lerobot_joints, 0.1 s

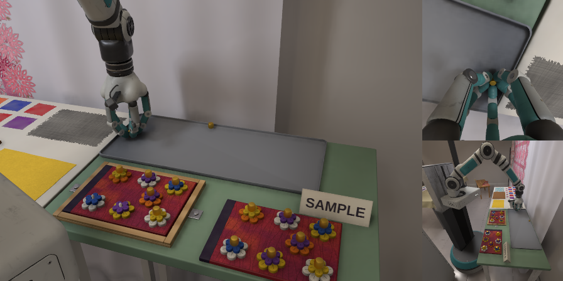R joints -34 49 92 0 39 -40, 544 322 21, 0 0 -100, 27 96 0, 14, tips 0 -15 147, 14 -4 147, 9 12 147, -9 12 147, -14 -5 147. Torso joints 696. Base. Camera 65 -366 491, 63 56 -53, 65 -76 -3
{"j1.pos": -33.6, "j2.pos": 49.4, "j3.pos": 91.5, "j4.pos": -0.3, "j5.pos": 38.9, "j6.pos": -40.2, "grip.pos": 9, "thumb_x.pos": 0.0, "thumb_y.pos": -14.6, "thumb_z.pos": 146.6, "index_x.pos": 14.4, "index_y.pos": -4.4, "index_z.pos": 146.8, "middle_x.pos": 9.4, "middle_y.pos": 12.3, "middle_z.pos": 146.7, "ring_x.pos": -9.3, "ring_y.pos": 12.4, "ring_z.pos": 146.9, "little_x.pos": -13.9, "little_y.pos": -4.8, "little_z.pos": 146.8, "t1.pos": 695.7, "forward.pos": 0.0, "left.pos": 0.0, "turn_left.pos": 0.0}

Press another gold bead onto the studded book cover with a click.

{"j1.pos": -33.6, "j2.pos": 49.3, "j3.pos": 91.5, "j4.pos": -0.3, "j5.pos": 38.9, "j6.pos": -40.2, "grip.pos": 0, "thumb_x.pos": 0.0, "thumb_y.pos": -9.5, "thumb_z.pos": 146.6, "index_x.pos": 9.4, "index_y.pos": -3.4, "index_z.pos": 146.8, "middle_x.pos": 6.4, "middle_y.pos": 8.3, "middle_z.pos": 146.7, "ring_x.pos": -6.0, "ring_y.pos": 8.3, "ring_z.pos": 147.0, "little_x.pos": -8.9, "little_y.pos": -2.8, "little_z.pos": 146.8, "t1.pos": 695.7, "forward.pos": -0.1, "left.pos": 0.0, "turn_left.pos": 0.0}
